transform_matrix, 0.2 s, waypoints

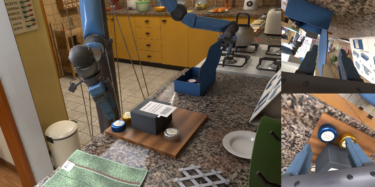R 361 -490 101, 24 20 -95, -62 78 1, 72. L 545 223 128, 6 -92 -39, 99 12 -12, 44. Base. Camera 921 -1085 542, -52 74 -43, 83 55 -8
right matrix: -0.744 -0.622 0.241 0.361 -0.588 0.783 0.204 -0.490 -0.316 0.010 -0.949 0.101; gripper: 0.072
left matrix: -0.152 0.986 0.064 0.545 0.377 0.118 -0.919 0.223 -0.914 -0.115 -0.390 0.128; gripper: 0.044
base: 0.000 0.000 0.000

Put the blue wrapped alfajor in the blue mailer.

right matrix: -0.747 -0.621 0.240 0.360 -0.589 0.784 0.194 -0.490 -0.309 0.004 -0.951 0.089
left matrix: -0.151 0.986 0.064 0.544 0.376 0.117 -0.919 0.225 -0.914 -0.115 -0.389 0.127
